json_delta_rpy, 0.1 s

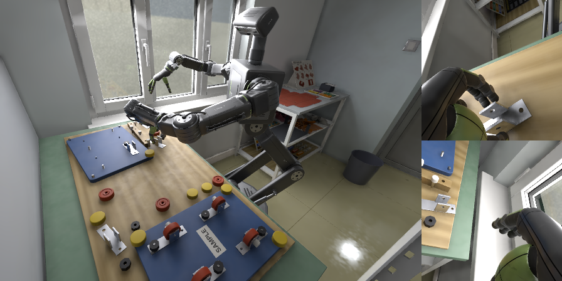R 480 -337 175, -1 0 -100, 99 16 -1, 96, tips 15 -12 123, 21 106 124, 4 106 125, -13 107 122, -28 104 102. L 473 22 41, 0 0 -100, 65 76 0, 42, tips 15 -18 124, 23 -75 125, 6 -76 125, -10 -40 66, -22 -39 59. Base. Camera 364 882 565, -16 -84 -52, -99 14 8

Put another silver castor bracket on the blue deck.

{"left": {"position": {"x": -0.6, "y": 0.5, "z": -0.2}, "grip": 0.38, "thumb": {"thumb_x": 0.1, "thumb_y": -4.0, "thumb_z": 0.0}, "index": {"index_x": 0.0, "index_y": 4.1, "index_z": 0.0}, "middle": {"middle_x": 0.0, "middle_y": 5.1, "middle_z": 0.0}}}
